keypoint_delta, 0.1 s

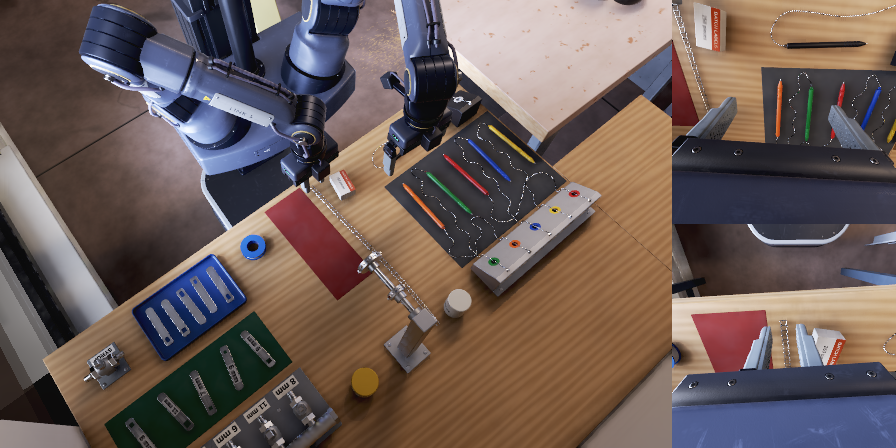R -61 965 528, 0 100 0, 76 0 65, 28. L 143 872 540, 0 100 0, 82 0 58, 110. Camera 998, -1 91 41, 100 1 0

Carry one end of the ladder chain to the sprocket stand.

R500504500 L500500500
